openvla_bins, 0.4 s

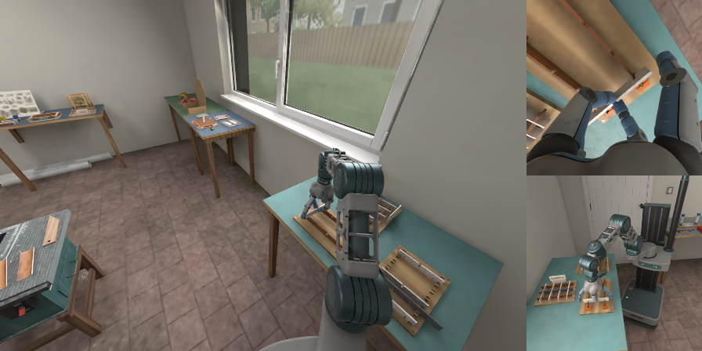R 264 156 898, 0 82 57, -55 -48 69, 0, tips 0 -8 156, 97 0 156, 0 9 157, -98 0 156. Base. Camera 712, 0 -82 -57

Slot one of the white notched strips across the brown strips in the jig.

128 132 130 136 125 132 1 128 128 128 128 128 128 128 128 128 128 128 128 128 128 128
